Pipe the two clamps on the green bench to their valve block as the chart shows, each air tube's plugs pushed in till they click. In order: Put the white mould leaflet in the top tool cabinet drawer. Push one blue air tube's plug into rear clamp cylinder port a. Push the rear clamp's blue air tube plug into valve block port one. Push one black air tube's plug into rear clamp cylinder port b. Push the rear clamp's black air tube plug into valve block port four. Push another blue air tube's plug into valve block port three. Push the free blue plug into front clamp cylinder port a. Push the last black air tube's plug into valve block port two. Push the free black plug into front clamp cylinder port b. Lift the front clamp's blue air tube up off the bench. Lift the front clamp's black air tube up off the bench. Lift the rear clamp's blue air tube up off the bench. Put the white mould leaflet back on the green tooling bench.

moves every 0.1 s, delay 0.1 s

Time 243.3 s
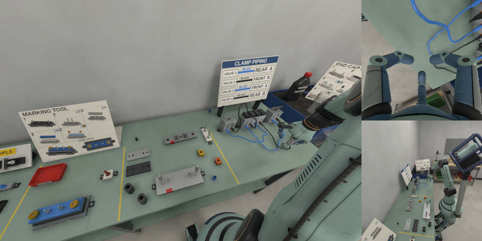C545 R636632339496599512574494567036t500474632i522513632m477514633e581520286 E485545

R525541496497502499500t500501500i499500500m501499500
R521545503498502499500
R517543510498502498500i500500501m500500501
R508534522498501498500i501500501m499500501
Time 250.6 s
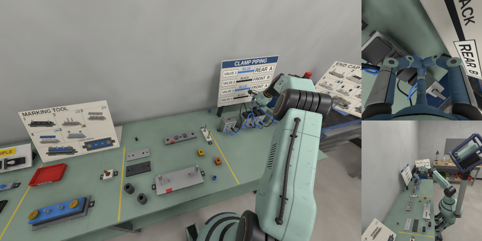C545 R627632420497591541582479553001t500493634i510506635m494502634e587555321 E485545

hold
hold
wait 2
R501495497499501501500
R503491492498501501500
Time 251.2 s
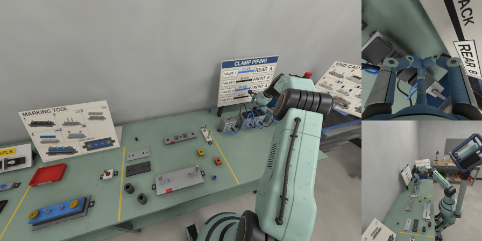C545 R627632420497591541582479553001t500493634i510506635m494502634e587554321 E485545

R503493493
R501497497
hold
hold
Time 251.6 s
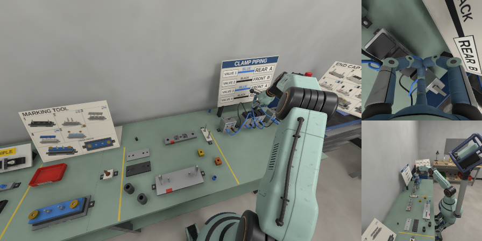C545 R628629417496592540582480553001t500493634i510506635m494502634e587552320 E485545

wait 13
R501499499499500500500
R503495489498500500500
R505492477497500500500
R509489464496500500500
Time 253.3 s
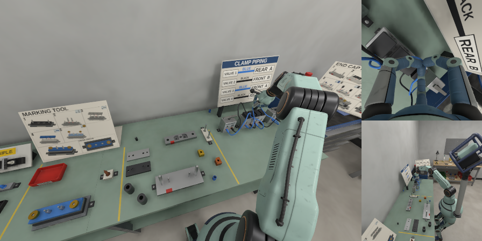C545 R629628414496592538582481553000t500493634i510506635m494502634e587549317 E485545

R512490453494500500500
R514494448493500500500
R513499447493500499500
R513502446493500499500
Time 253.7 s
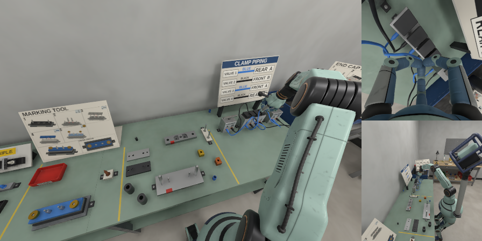C545 R633625398497595532582484555000t500493634i510506635m494502634e587540310 E485545

R512503450493500500500t500510492
R508503467495500500500t500505494i489493490m508496491
R503501487t500494498i499499495m497503496
R501501497t500487500i507504497m490507498
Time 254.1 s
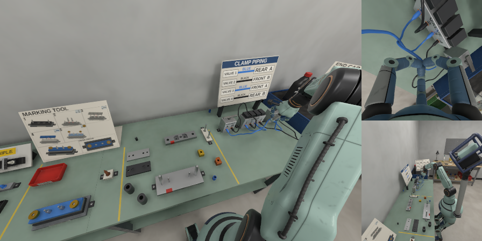C545 R638626379497597525582488556000t500493634i510506635m494502634e586533302 E485545

Rt500487502i508505499m488509500
Rt500488501i508506500m490508501
Rt500493500i504503501m495504501
Ri501501500m499501500
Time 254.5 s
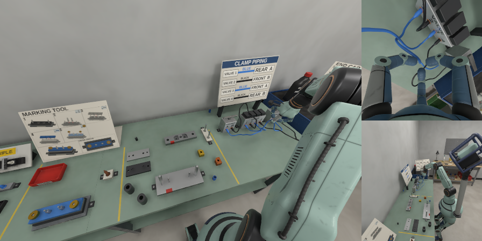C545 R638626378497597524582488556024t500479633i517510632m483510632e587533302 E485545

hold
hold
Rt500501500
hold
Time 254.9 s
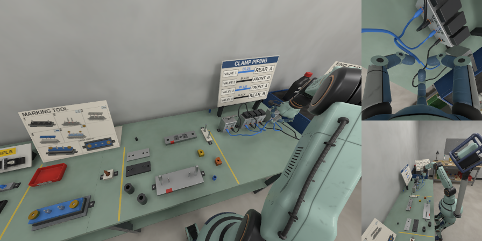C545 R638626378497597524582488556027t500476633i518510632m483510632e587533302 E485545

Rt500502500
Rt500502500
Rt500502500
R500496498t500498500i503501500m497502500
R501481490t500496500
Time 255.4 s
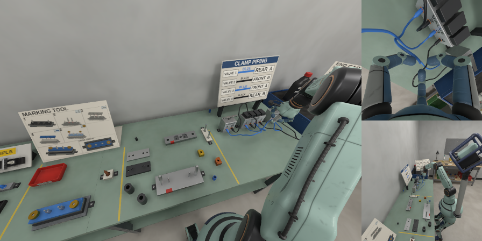C545 R638626378497597524582488556025t500479632i517510632m483510632e587533302 E485545

R499466482t500494500i504502500m496502500
R487462483499500498500
R476464490498499497500t500498500m498501500
R467466495497499497500i501501500
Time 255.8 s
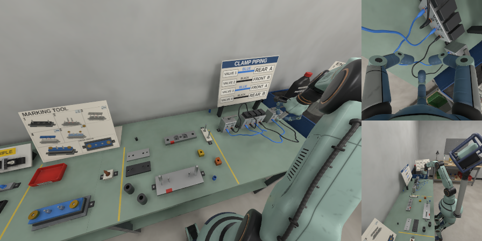C545 R635612372499597524582487556034t500474632i521512632m479512632e579524294 E485545

R464467497497499497500i502501500m498501500
R463466497497499497500
R463467497498499496500t500499500i502501500m498501500
R463467497498499496500
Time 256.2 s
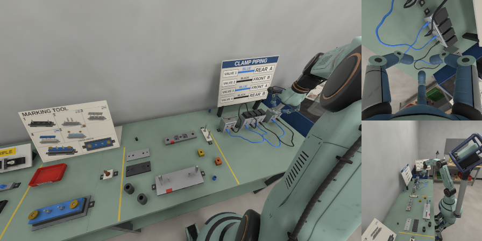C545 R620598370504598520580485558037t500473632i523513633m477513632e567516287 E485545

R463467497497499497500t500498500i502501500m498501500
R463467497497500497500
R463467497497500497500t500498500i502501500m498501500
R462467496497499497500
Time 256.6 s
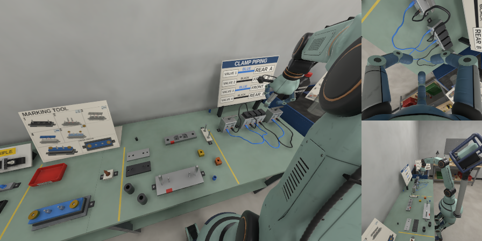C545 R604583369510598517579482559041t500472632i525514633m475514632e558512279 E485545

R463467497498499497500t500498500
R464467497498499497500i501501500
R467471497497499497500
R480482499
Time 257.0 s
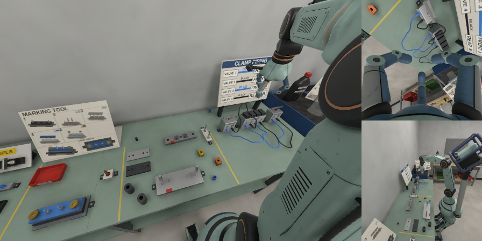C545 R588569367515598514577479561044t500470632i526515633m474515632e553510275 E485545

hold
R501500500
hold
hold
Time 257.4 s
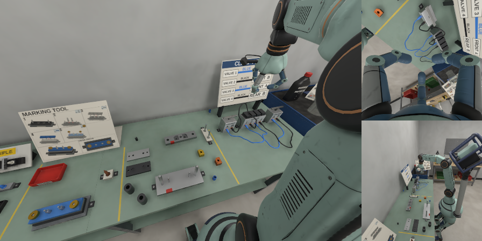C545 R585566367516598513576480561045t500470632i526515633m474515632e552510275 E485545

hold
B500499500
B499496500
B498493500
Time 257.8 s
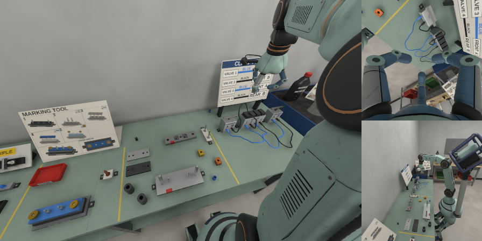C545 R585566367516598513576480561045t500470632i526515633m474515632e553510275 E485545

R501501500 B498489500
B497486500
B496482500
B495479500
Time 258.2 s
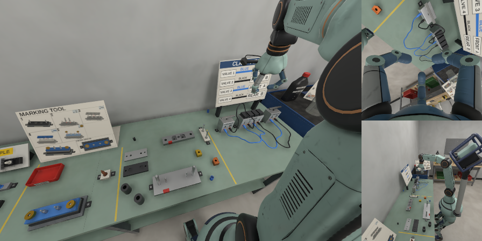C545 R585566367516598513576480561045t500470632i526515633m474515632e554510275 E485545

B495476500
B494474500
B494471500
B493469500
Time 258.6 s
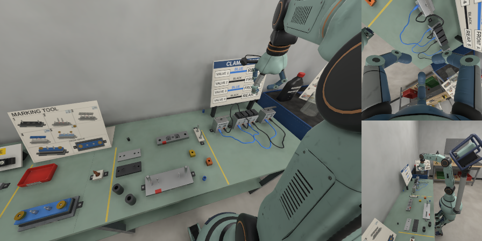C545 R585566367516598513576480561045t500470632i526515633m474515632e553510275 E485545

B493466499
B492465499
B492464500
B492462500
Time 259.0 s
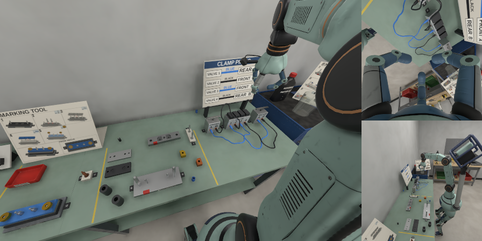C545 R585566367516598513576480561045t500470632i526515633m474515632e554510275 E485545

B492462500
B491461500
B491461500
B491461500
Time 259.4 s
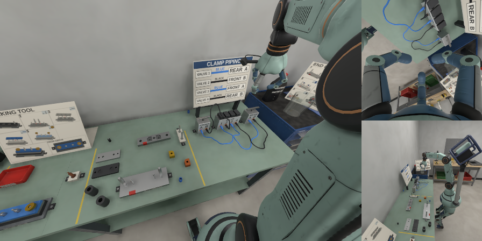C545 R585566367516598513576480561045t500470632i526515633m474515632e555510275 E485545

B492461500
B492462500
B492464500
B492466499
